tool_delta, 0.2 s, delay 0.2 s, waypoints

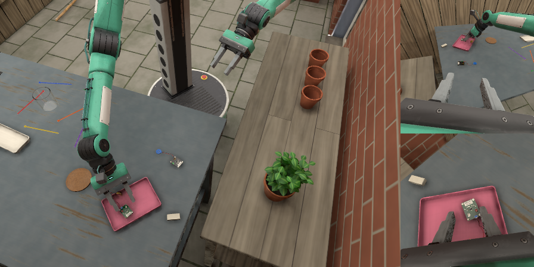R -249 866 298, 34 76 -55, -85 0 -52, 46. L 70 646 691, -57 48 -67, -73 9 68, 50. Camera 902, 0 84 55, 100 0 0

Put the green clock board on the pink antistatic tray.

R522500434500500500500 L500500500500500499500
